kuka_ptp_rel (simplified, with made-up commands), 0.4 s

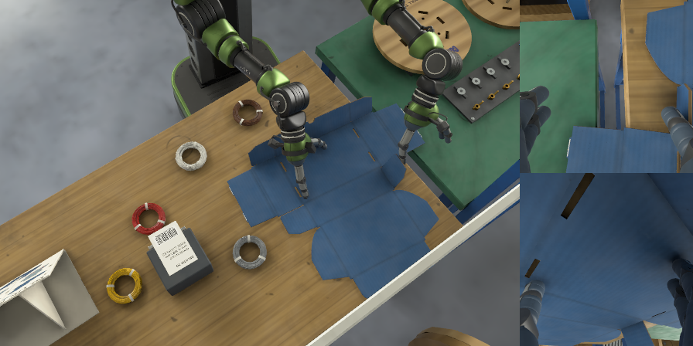R joints -14 22 74 -25 -58 -106, 695 -70 18, 28 33 -90, -71 70 3, 126, tips 0 -76 145, 12 76 146, -12 74 147. L joints 4 39 54 39 -72 72, 794 208 65, 47 8 -88, 4 -100 -7, 120, tips 0 69 146, 12 -68 147, -12 -68 147. Torso joints 615. Base. Camera 1121 -449 1217, -36 19 -91, 45 89 0

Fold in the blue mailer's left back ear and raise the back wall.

R: PTP_REL {A1 0.03, A2 0.01, A3 0.02, A4 0.29, A5 0.00, A6 -0.23}
R: GRIP(119.5)
R: SET_thumb({thumb_x 0.0, thumb_y 1.2, thumb_z 0.3})
R: SET_index({index_x 0.0, index_y -2.5, index_z 0.2})
L: PTP_REL {A1 -5.43, A2 1.69, A3 -3.52, A4 2.10, A5 3.23, A6 2.74}
L: GRIP(105.8)
L: SET_thumb({thumb_x 0.0, thumb_y -6.5, thumb_z 0.4})
L: SET_index({index_x 0.0, index_y 5.8, index_z 0.1})
L: SET_middle({middle_x 0.0, middle_y 5.7, middle_z 0.1})
